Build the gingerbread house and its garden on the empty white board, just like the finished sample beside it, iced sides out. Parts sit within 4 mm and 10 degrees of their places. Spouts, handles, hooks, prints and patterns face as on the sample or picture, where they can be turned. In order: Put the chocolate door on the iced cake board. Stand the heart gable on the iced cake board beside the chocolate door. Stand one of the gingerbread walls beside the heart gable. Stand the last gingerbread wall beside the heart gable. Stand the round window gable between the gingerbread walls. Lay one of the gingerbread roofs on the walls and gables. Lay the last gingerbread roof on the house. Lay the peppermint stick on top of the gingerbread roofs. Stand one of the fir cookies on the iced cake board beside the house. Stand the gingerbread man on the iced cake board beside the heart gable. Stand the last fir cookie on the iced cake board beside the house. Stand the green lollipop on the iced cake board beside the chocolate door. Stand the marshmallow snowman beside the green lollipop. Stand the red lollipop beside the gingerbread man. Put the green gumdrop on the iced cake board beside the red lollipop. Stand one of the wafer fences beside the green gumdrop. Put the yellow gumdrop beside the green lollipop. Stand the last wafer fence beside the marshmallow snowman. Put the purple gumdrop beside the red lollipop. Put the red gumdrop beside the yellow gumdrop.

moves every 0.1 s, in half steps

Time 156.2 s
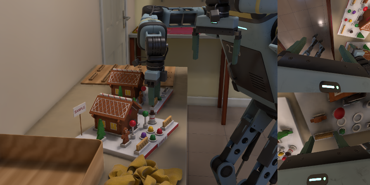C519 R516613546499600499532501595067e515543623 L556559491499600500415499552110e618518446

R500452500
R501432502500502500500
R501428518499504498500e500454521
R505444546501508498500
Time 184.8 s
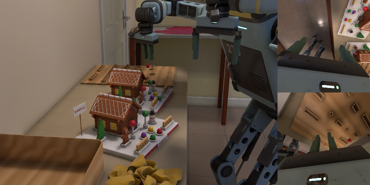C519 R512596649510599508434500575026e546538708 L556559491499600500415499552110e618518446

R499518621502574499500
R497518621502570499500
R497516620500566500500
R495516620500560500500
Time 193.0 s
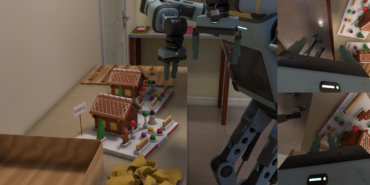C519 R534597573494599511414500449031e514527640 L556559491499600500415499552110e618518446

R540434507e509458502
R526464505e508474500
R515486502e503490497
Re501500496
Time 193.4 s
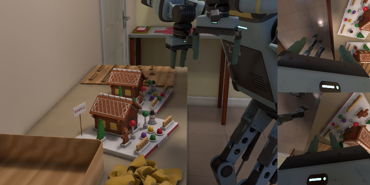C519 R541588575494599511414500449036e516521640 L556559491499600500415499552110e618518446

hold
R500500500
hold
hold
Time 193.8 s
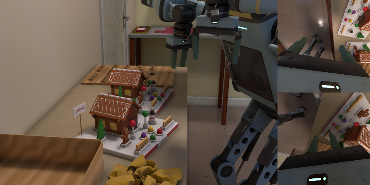C519 R541587575494599511414500449036e516520640 L556559491499600500415499552110e618518446

hold
hold
hold
hold
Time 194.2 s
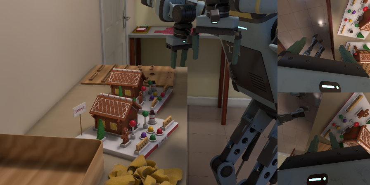C519 R541587575494599511414500449036e516520640 L556559491499600500415499552110e618518446

done
